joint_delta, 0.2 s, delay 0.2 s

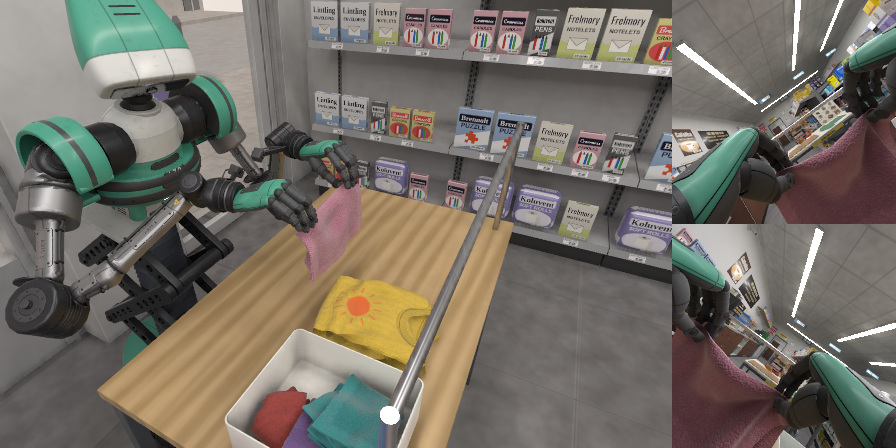R joints 53 42 -42 131 0 -62 55, 581 -77 255, 73 17 -66, 65 15 75, 3, tips 16 39 123, 21 57 125, 4 57 125, -13 53 121, -27 55 109. L joints 34 14 -20 131 0 -63 20, 580 84 258, 72 -17 -67, -66 14 -74, 3, tips 16 -39 124, 20 -57 125, 4 -57 125, -12 -51 122, -27 -53 109. Torso joints 171. Base. Camera 931 -614 666, -40 74 -55, 89 46 -2

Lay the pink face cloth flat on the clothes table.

R484508500504492508506497t501508497i500496499m500498499r500500500l500500500 L486501495503492506502497t500490497i500506498m500503499r500500500l500500500 B500500500
